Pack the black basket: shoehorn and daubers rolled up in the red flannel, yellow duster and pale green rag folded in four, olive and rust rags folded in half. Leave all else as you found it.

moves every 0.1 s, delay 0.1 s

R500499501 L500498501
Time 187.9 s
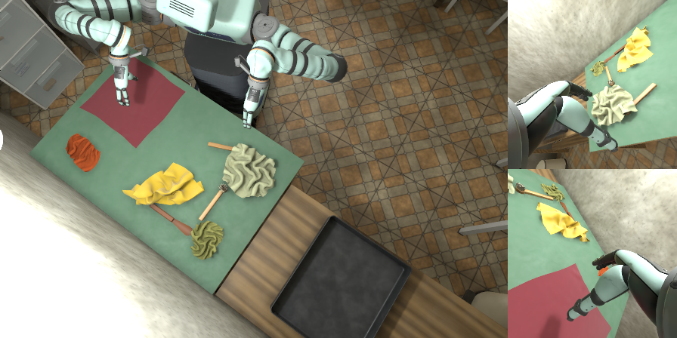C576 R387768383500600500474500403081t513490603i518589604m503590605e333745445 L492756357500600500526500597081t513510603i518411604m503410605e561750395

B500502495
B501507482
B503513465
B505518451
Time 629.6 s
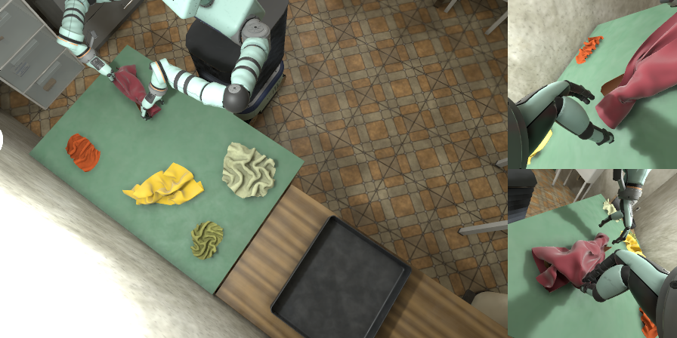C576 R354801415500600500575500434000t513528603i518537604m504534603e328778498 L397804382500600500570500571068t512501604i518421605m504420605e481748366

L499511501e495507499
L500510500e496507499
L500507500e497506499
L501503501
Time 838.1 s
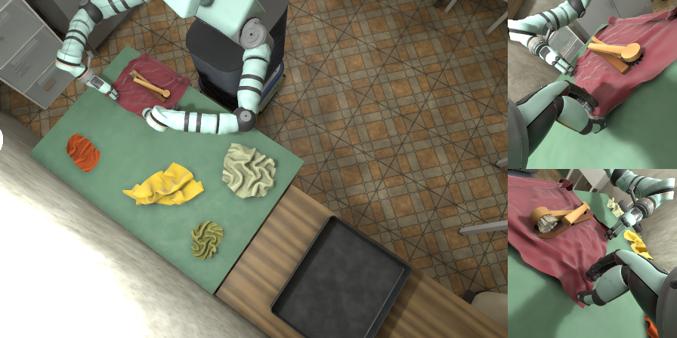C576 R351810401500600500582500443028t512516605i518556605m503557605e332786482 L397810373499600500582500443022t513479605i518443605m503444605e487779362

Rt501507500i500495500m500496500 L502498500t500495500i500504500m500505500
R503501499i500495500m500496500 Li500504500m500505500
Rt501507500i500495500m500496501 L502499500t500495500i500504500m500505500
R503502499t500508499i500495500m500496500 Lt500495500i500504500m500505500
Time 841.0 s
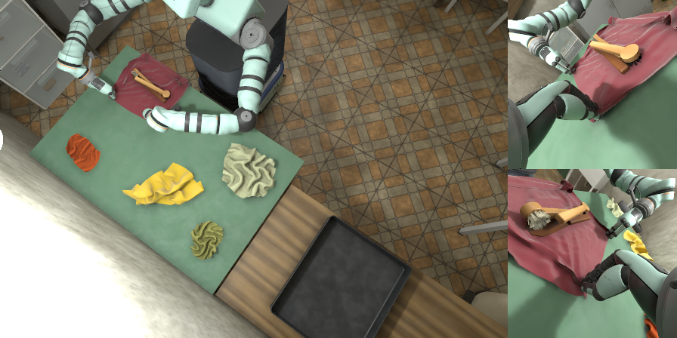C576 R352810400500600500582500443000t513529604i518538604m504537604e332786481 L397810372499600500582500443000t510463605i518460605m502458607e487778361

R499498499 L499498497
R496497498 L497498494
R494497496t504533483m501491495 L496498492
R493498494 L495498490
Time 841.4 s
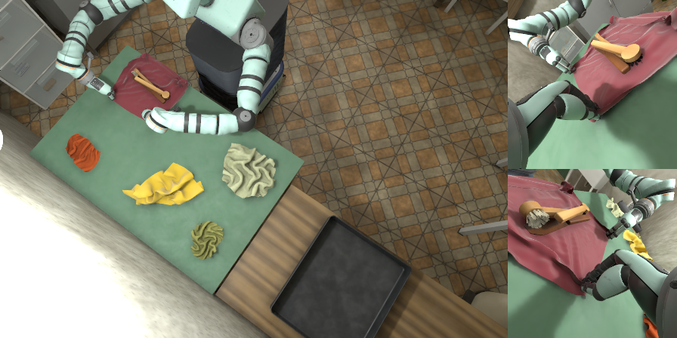C576 R351809399501600500582500443000t513529604i518538604m504536603e333786480 L396809370500600500582500443000t510463605i518460605m502458607e485778362

R494498493 L494499490
R494498493 L494499491
R494498492 L494499490
R493499492 L494499490
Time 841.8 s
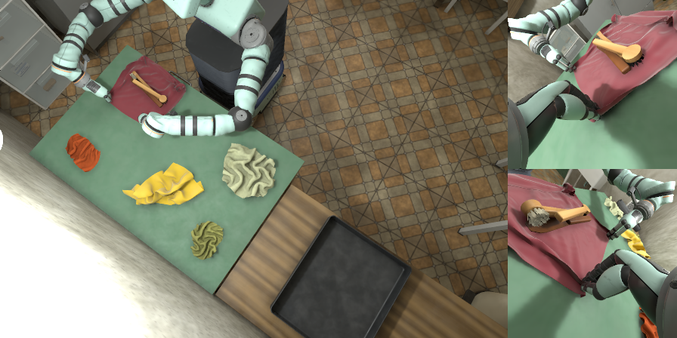C576 R348809396501600500582500443000t514530604i518539604m504536604e334785476 L393809366500600500582500443000t510463605i518460605m502458607e481778363

R493499492 L494499490
R494498492 L494499490
R494498492 L494499490
R494499491 L494498490
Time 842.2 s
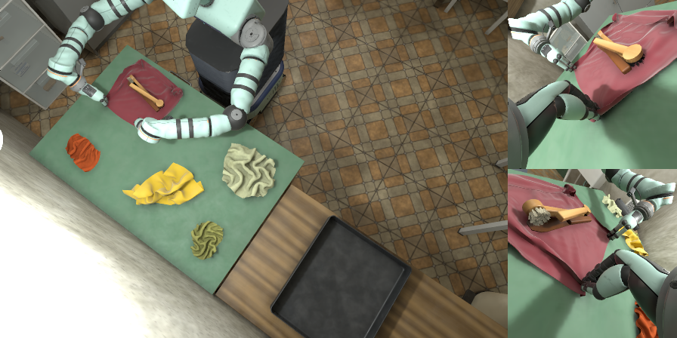C576 R345809392501600500582500443000t514530604i518539605m504535604e336784471 L390809361500600500582501443000t510463605i518460605m502458607e477778364

R493499491t504532483 L494498491
R494498492 L495499491
R495498494 L496499492
R496498496 L497498494
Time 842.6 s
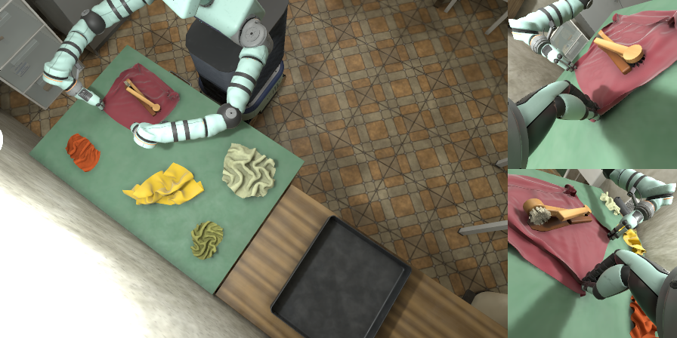C576 R342809387501600500582500443000t513531604i518539605m504535604e338783467 L387809357500600500582501443000t509463605i518460605m502458607e472777365

L499499497
R500498500
hold
hold
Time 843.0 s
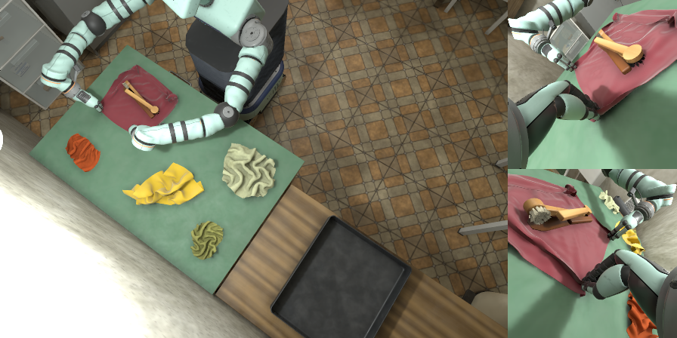C576 R341809386501600500582500443000t513531604i518539605m504535604e338782466 L386809355499600500582500443000t510463605i518460605m502458607e471777366

R502493503499500501500 L502495502499500500500
R504487506498500502500 L503490503498500501500
R506482508497500502500 L505487505497500502500
R507480508497500502500 L506486507497500502500
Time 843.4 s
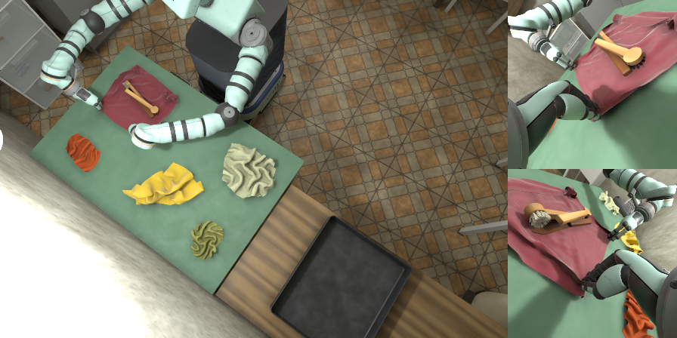C576 R342805388498600498582500443000t513531604i518540605m504535604e337781468 L387806356498600497582500443000t510463605i518460605m502458607e473776365

R507481509497500502500 L506487507497500502500
R508483511497500502500 L506488507497500502500
R509484513496500502500 L507488509497500502500
R510485514496500502500 L508488510496500503500
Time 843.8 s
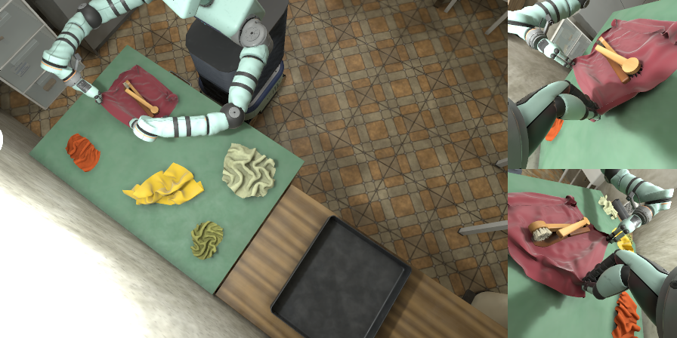C576 R345798392495600492582500443000t513531604i518540605m504535604e334780474 L389801359495600493582500442000t510463605i518460605m502458607e478774363

R510485514496500503500 L508488510496500503500
R510485514496500503500 L508488510496500503500
R511487514496500502500 L509490511496500503500
R511489515496500502500 L510491512496500503500
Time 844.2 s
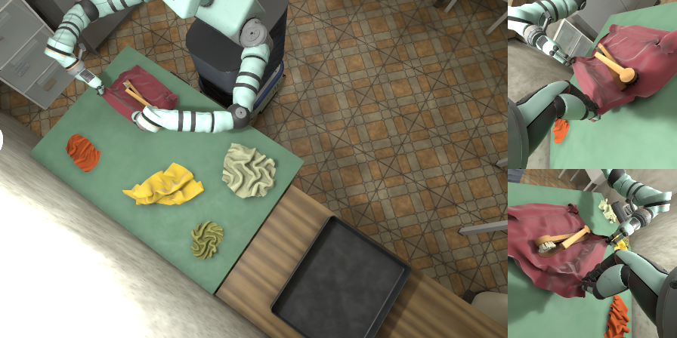C576 R349793397490599486582500442000t513531604i518540605m504535604e331779481 L392797363490599486582500443000t510462605i518460605m502458607e483773362

R512491517496500503500 L510492513496500503500
R512493518496500503500 L510493514496500503500
R512493517496500503500 L511494515496500503500
R512494517496500502500 L512495515496500503500e513497498
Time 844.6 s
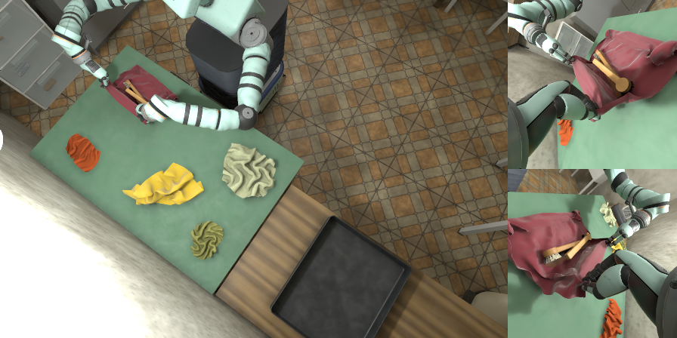C576 R354790404486597480582500442000t514531604i518540605m504535604e329778489 L395794369486597480582500443000t510462605i518460605m502458607e489772361

R513496518496499503500 L512496514496500503500
R513499518496499503500 L511498515496500503500
R512502518496500503500 L511501515496500503500
R512505517496500503500 L511503515496500503500
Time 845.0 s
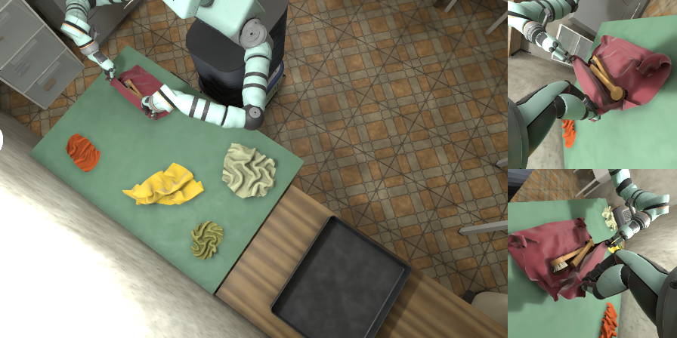C576 R359790411481594473582500442000t514531604i518540605m504535604e328779497 L399794375481594473582500443000t510462605i518460605m502458607e495771360

R512506517496500503500 L511504515495500503500
R511507517496500503500 L511505514495500503500
R511509515496500503500 L511506513495500503500
R510512514495500503500 L510508512495500504500
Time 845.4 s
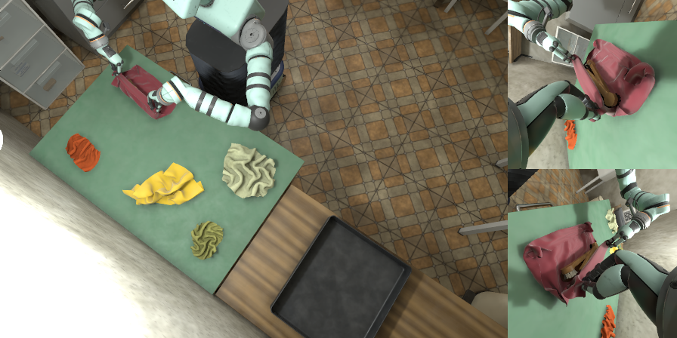C576 R363794417477591467582500442000t514531604i518540605m504535604e328781505 L403797380477591466582500443000t510462605i518460605m502458607e500772360

R508514512495499504500e502515514 L508510511495500504500
R507514510495499504500 L507509510496500503500
R506512508496500503500 L506508507496500502500
R504509506497500502500 L506506506497500502500
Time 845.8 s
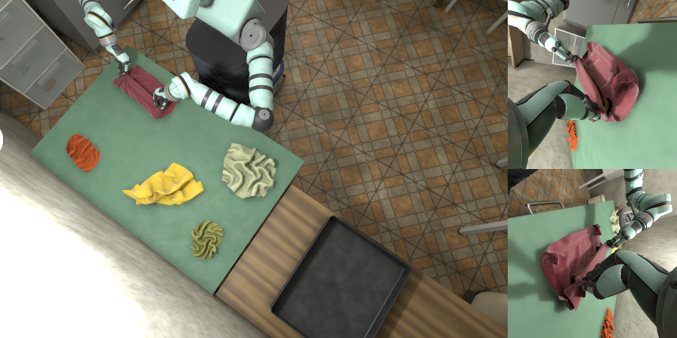C576 R366800421472587460582500443000t514531604i518540605m504535604e329786511 L406801384472587460582500443000t510462605i518460605m502458607e502775360

R503504504
hold
L501499501
hold
R501499501
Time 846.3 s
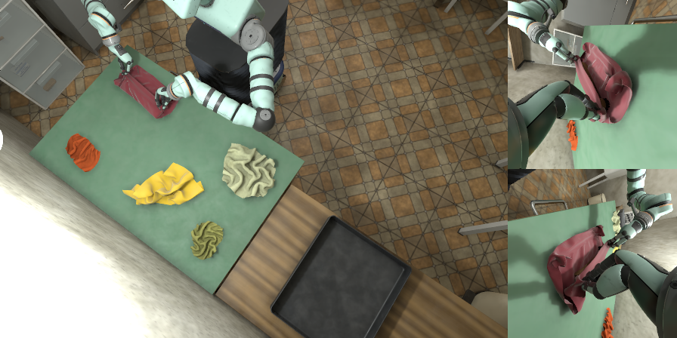C576 R366801421472587459582499443000t514531604i518540605m504535603e329787513 L406802385471587459582500443000t509462605i518461605m502457607e503776360

hold
hold
hold
hold
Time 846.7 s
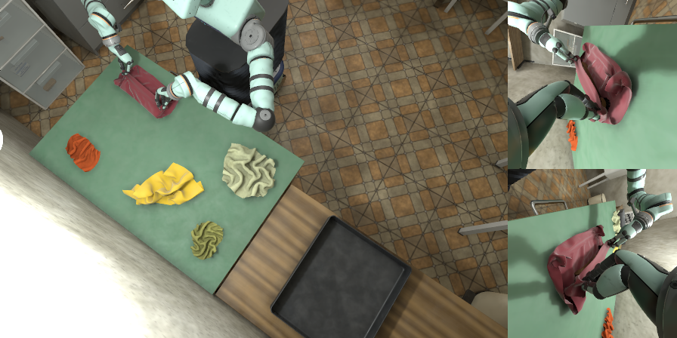C576 R366801421472587459582500443000t514531604i518540605m504535603e329787513 L407802385471587459582500443000t509462605i518461604m502457608e503776360

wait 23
R501499501
R501501501 L501500501499500501500
R500504501499500501500 L502503502
R500506501 L503504502499500501500
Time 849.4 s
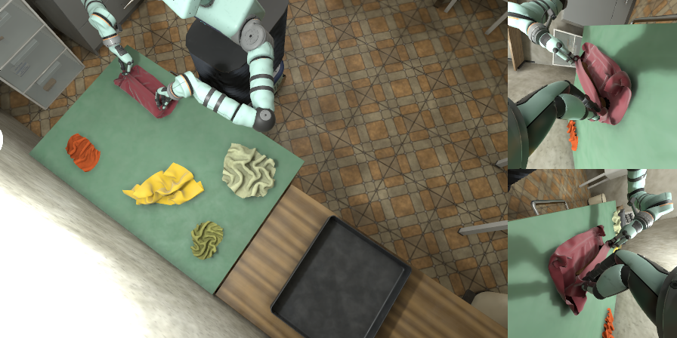C576 R366803421471586458582500443000t514531604i518540605m504535603e329788513 L407803385471586459582500443000t508462605i518462604m502457608e504777360

R501506501499500501500 L502504501
R501506502 L502503501499500500500
R500506502499501501500 L503504502498500500500
R500506501 L503504502
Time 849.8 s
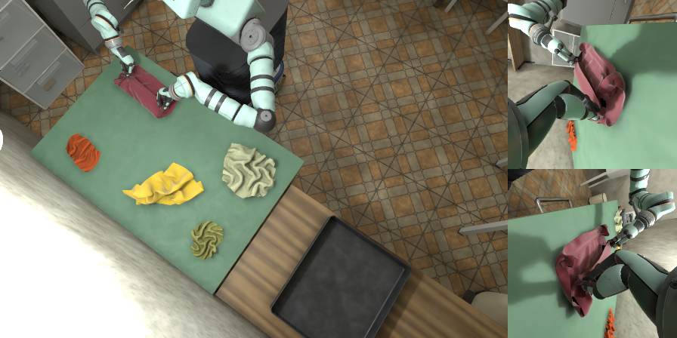C576 R366806422470585457582500442000t514531604i518540605m504535604e330790514 L407805386470585457582500442000t508462604i518462604m502456608e504778361

R500506501499500501500 L502504501499500501500
R499504501
hold
R499501500
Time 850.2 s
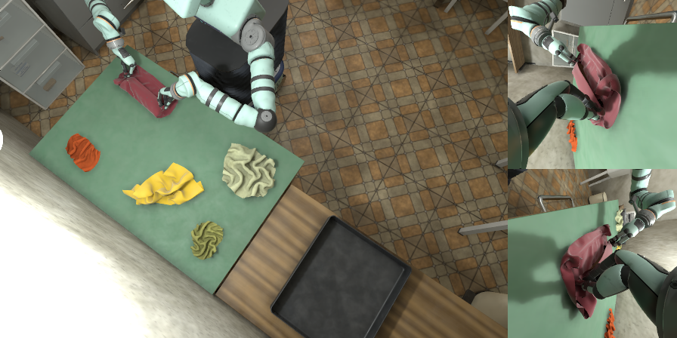C576 R366807422470584456582499443000t514531604i518540605m504535603e331791515 L407806386469584456582500442000t508462604i518462604m502456608e505779361

hold
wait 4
R498501502t503527486i496480489m500495496 L503501498t509468483i498516491m502515491
R497501503t501510495i499497497m499509501 L504501498t506490495i500499499m501499497
R496500504t499489500i500517501m499521502 L505501498t504515501i500479503m501487499
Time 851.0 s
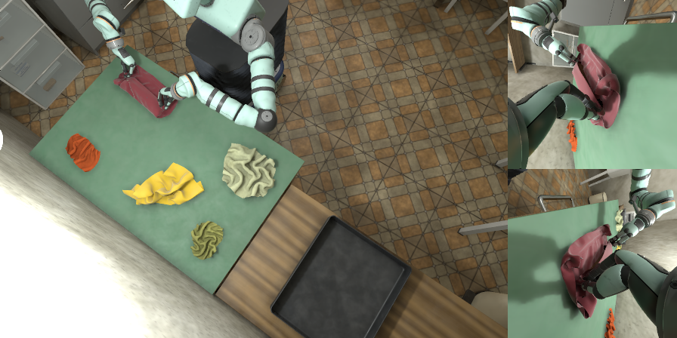C576 R366807422470585456582499443000t514532603i518542605m504537603e331791516 L408806386469584456582501442000t509461604i518460605m503454608e505779361

R496500504t498481501i500522501m499528502 L506501497500499499500t505523501i500475501m500479499
R497500504t498477502i499520499m500525501 L506500497t505528500i499476499m501482497
R498497505t499487501i499514499m500520499 L506498499t501518499i499487498m501486497
R499497504i500506499m501518499 L505497500t500508499i500495499m501487498
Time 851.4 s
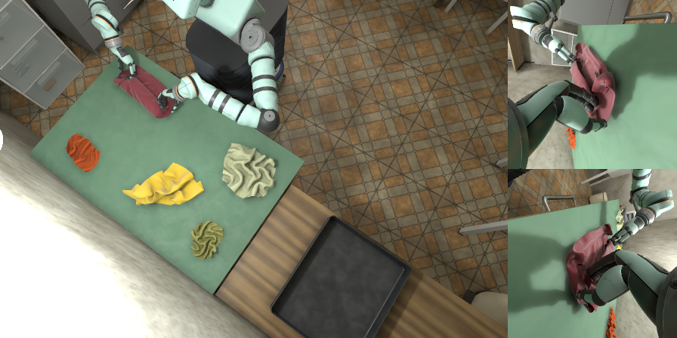C576 R364807424469584456582500442038t512513605i518564605m503562604e331790519 L410806385470585456582500443037t513485605i517435605m504437604e508779361

R499496503501500500500t501500500i500502500m501513499 L504496500m501490499
R500492504502500499500t500501500 L504492501501500499500i500501501m500493500
R501486505503500498500m500504501 L505487503503500498500m500497501
R501482506504500497500m500495502 L507483505505500497500m499504502
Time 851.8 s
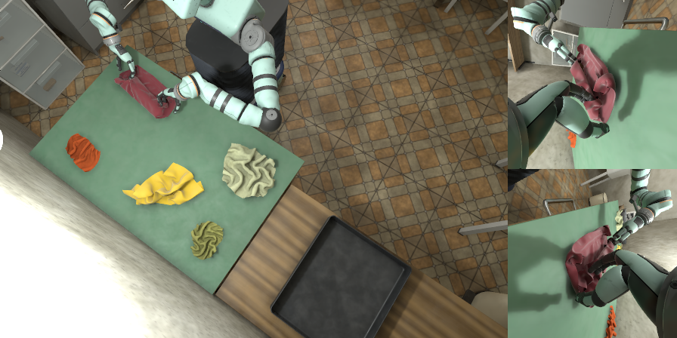C576 R364804425471586458582500442045t513513605i518566605m504575604e330787520 L412804385471586458582500443044t513487604i517434605m504427604e509776361

R502480507506500496500m499492501 L508481505506500496500m499507502
R501483506509500494500m500492501 L507483504509500493500
R500486505512500491500 L506486503512500491500
R499488505513500490500m500498500 L506488503513500491500
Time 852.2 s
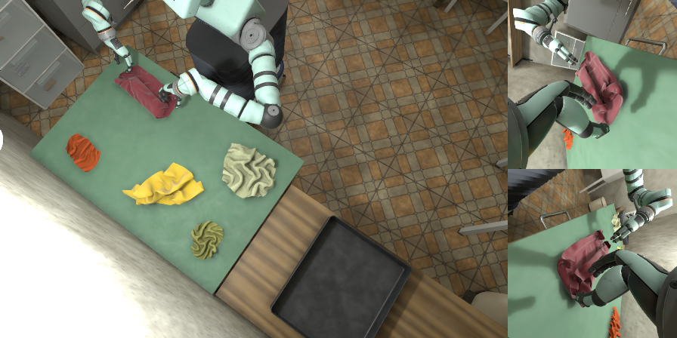C576 R364797428480593470582500443041t513513605i518566605m504567605e329778517 L415797387480593470582499443041t513487604i517435606m503434605e509769361

R500488506514500491500 L506488503514500491500
R501488506514500491500 L506488503514500491500
R501490506513500491500 L507490504513500491500
R503493507511500491500 L508493508512500492500
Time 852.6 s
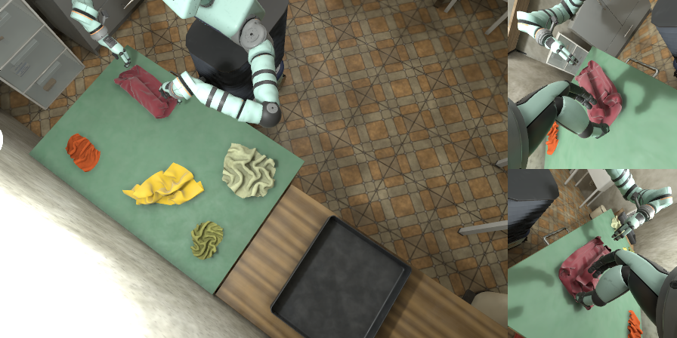C576 R365793431493599491582500443040t513513605i518566605m504566605e328773513 L418793389493599490582500443040t513487604i517435606m503434605e508766361

R504495508510500493500 L509495510510500493500
R503496506506500496500 L506496507506500496500
L503498503
hold
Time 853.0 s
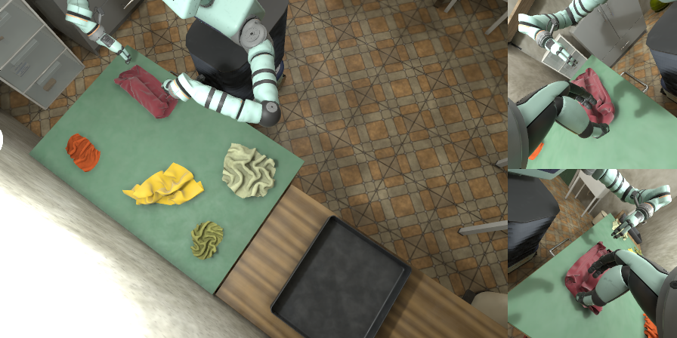C576 R366792434500600500582500443040t513513605i518566605m504566605e328772512 L421792392500600500582500443040t513487604i517435606m503434605e508765361

hold
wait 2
R506503499t500505500i500495500m500495500 L495503503t500495500i500506500m500505500
R510508497 L489507506
R511510497i500495500m500495500 L486509507m500506500
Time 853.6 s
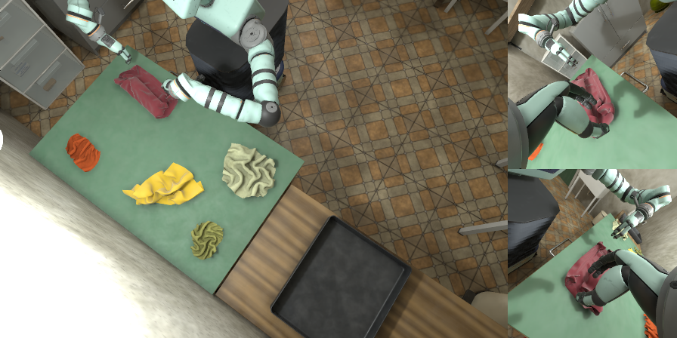C576 R367794433500600500582500443036t513515605i518564605m504564605e328773510 L419793393500600500582500443036t513485604i517437606m503436606e505766361

R511509497t500503500i500498500m500499500 L487509507t500496500
R511508497t501514497i500491498m500496499 L488509507i500504499m500502499
R510509498t500503499i500498500m500499500 L489510506t500488498i500509498m500504499
R508512498t501513497i500491498m500494499 L491512505500500500500t499500500i500501500m500501500
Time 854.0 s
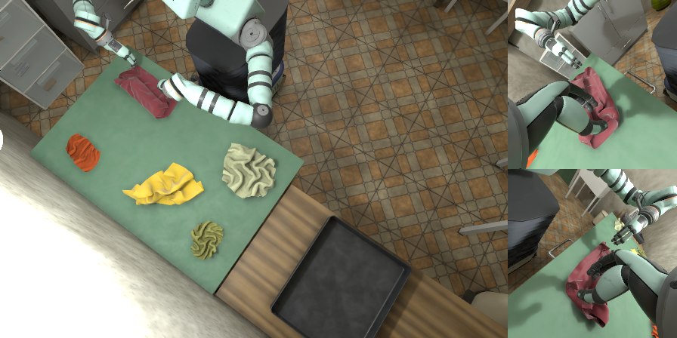C576 R372798432500600500582500443022t513524604i518557604m504559605e328776508 L413798396500600500582500443027t513481604i517442605m503441605e498769360

R506514499t500494501i500503501m500500501 L494514504t499501501i500497501m500499501
R504515500 L498515502
R503514500t499492502 L500514501t500502500m500499500
R502511500m500501500 L500511501
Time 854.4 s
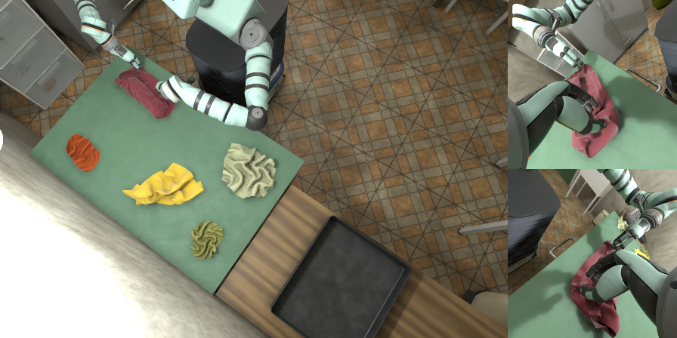C576 R374805431500600500582500443024t513522604i518558605m504558605e328781508 L410805397500600500582500443026t512480605i517442606m503441606e497773360

R501507500 L500508501
R501503500 L501504501
hold
hold
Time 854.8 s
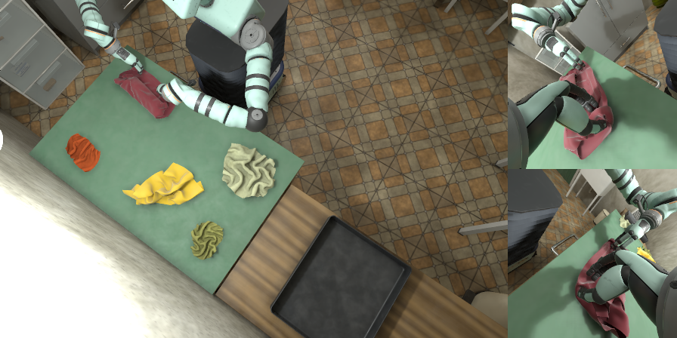C576 R374808431500600500582500443027t513519605i518559605m504559605e328782508 L410808397500600500582500443027t512481604i517441606m503441605e497775360

Rt500505500i500498500m500497500 Lt500498500i500504500m500503500
Rt500507500i500495500m500495500 Lt500495500i500506500m500505500
Rm500495500 Li500507500m500505500
Rt500506500i500495500m500495500 Li500507500m500505500
Rt500505500i500495500m500495500 Lt500497501i500507500m500505500
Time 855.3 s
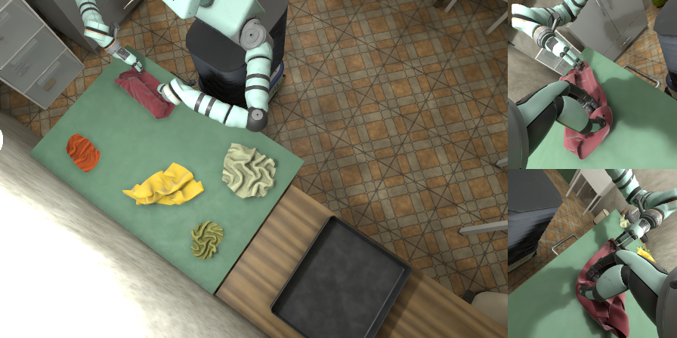C576 R374808431500600500582500443016t513525605i518554605m504554605e328782508 L410808397500600500582500443017t513476604i517447606m503446605e497775360

Rt500505500i500495500m500495500 Lt500497500i500507499m500505500
Rt500506500i500495500m500495500 Lt500496500i500507499m500505500
Rt500506500i500495500m500495500 Lt500494500i500506500m500505500
Rt500506500i500495500m500495500 Li500505500m500505500
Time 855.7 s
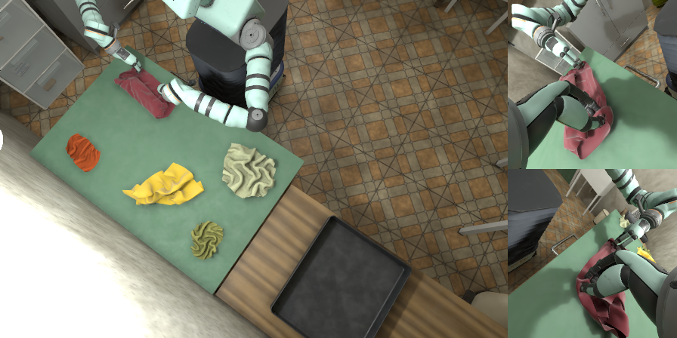C576 R374808431500600500582500443004t513531605i518549605m504548605e328782508 L410808397500600500582500443007t513473604i517455605m503452605e497775360

Rt500506500i500494500m500495500 Lt500495500i500505499m500506500
Rt500507499i500494499m500494499 Lt500494500i500505499m500506500
Ri500492498m500494499 Lt500494500m500506500
Rt500505499m500493499 Lt500493500
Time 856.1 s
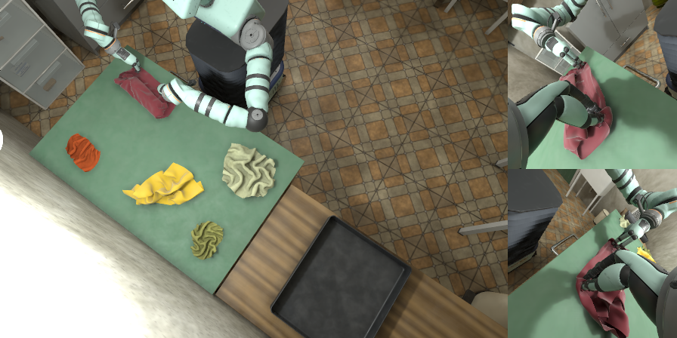C576 R374808431500600500582500443000t513533606i518545606m503544606e328782508 L410808397500600500582500443000t512469605i518458605m503458606e497775360

Rt501520494i499489496m500495497 Li500501499m500502499
Rt504533485i497482491m501491494 Lt502482493i499510495m501507496
Rt506542477i496475487m501488492 Lt504470485i497519491m502511494
Lt505461478i496526486m502515492
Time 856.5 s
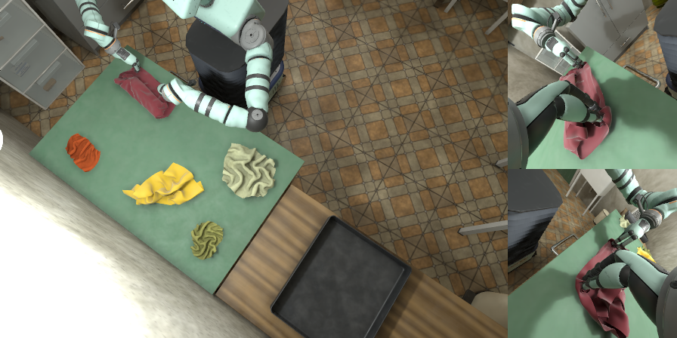C576 R374808431500600500582500443000t513535606i519544606m504542606e328782508 L410808397500600500582500443000t513467606i519458605m503460606e497775360

Lm502513492
hold
hold
hold
hold
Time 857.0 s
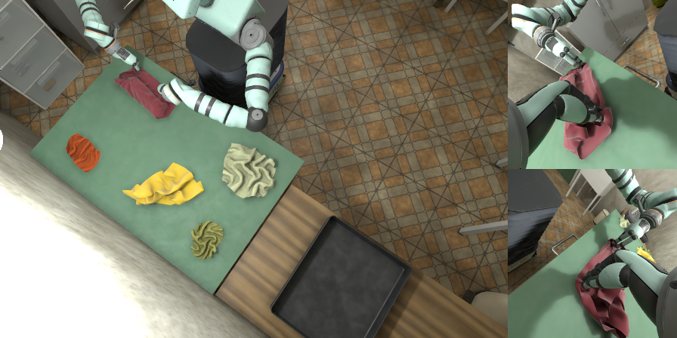C576 R374808431500600500582500443000t512536605i519543606m504542606e328782508 L410808397500600500582500443000t512466606i518459605m503461606e497775360

hold
hold
hold
hold
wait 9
